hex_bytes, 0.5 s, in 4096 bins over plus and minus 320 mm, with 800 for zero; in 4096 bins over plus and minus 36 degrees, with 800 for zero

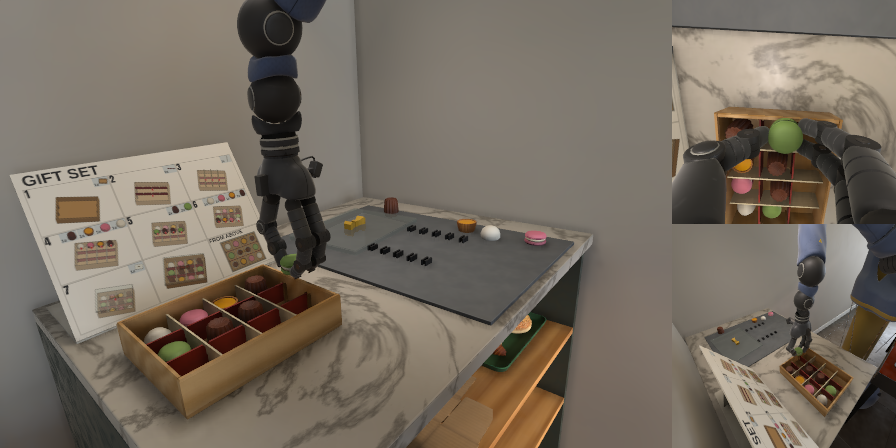R -91 267 653, 0 100 1, 71 0 -70, 33, tips 0 -28 176, 15 28 178, -15 27 178. Base. Camera 1225, -2 30 95, 100 6 0

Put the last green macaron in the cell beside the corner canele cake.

7987CE82A7FF7ED802E148008008008008008008008008007FF8007FD
